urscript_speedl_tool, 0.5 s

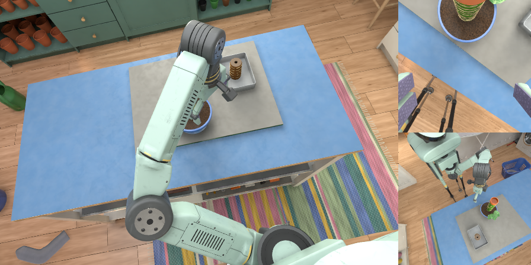R -31 609 343, -1 100 1, 68 0 73, 120. Base. Camera 899, -9 92 38, 99 10 0

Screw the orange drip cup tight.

speedl(in_tool([-0.052, -0.007, -0.003, 0.00, 0.00, 0.00]), a=5)
rq_move(0)
set_base([0.000, 0.000, 0.000])
